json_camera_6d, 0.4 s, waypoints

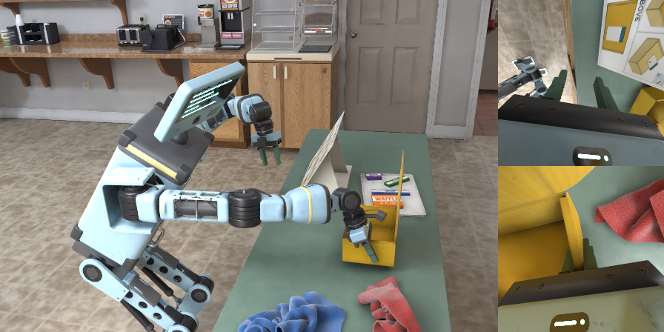R 387 280 1555, 47 85 23, -28 39 -88, 9. L 90 -15 2000, 22 94 27, 83 -4 -56, 50. Base. Camera 952, -5 -91 -40
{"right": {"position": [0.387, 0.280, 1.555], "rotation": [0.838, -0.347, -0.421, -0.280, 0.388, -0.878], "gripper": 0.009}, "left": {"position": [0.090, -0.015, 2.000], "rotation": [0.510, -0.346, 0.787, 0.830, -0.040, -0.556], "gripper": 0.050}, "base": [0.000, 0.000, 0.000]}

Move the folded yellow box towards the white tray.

{"right": {"position": [0.386, 0.280, 1.554], "rotation": [0.838, -0.347, -0.422, -0.278, 0.393, -0.877], "gripper": 0.006}, "left": {"position": [0.089, -0.016, 1.999], "rotation": [0.513, -0.349, 0.785, 0.829, -0.037, -0.558], "gripper": 0.050}, "base": [0.044, 0.022, 0.007]}
